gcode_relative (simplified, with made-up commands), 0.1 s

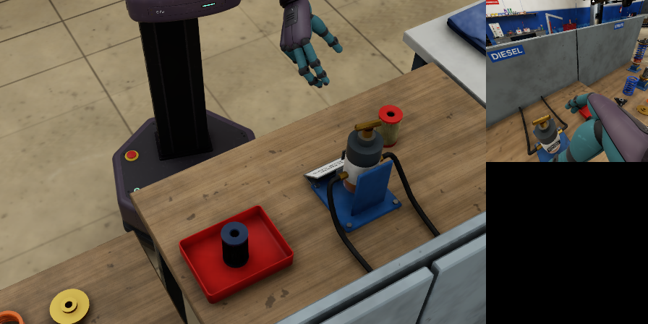R 542 266 327, 39 54 -75, 81 -59 0, 90, tips 15 -6 125, 24 99 126, 6 99 125, -9 40 66, -22 39 59. Camera 1494 -103 1238, -63 12 -77, 22 98 -2

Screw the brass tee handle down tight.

M2
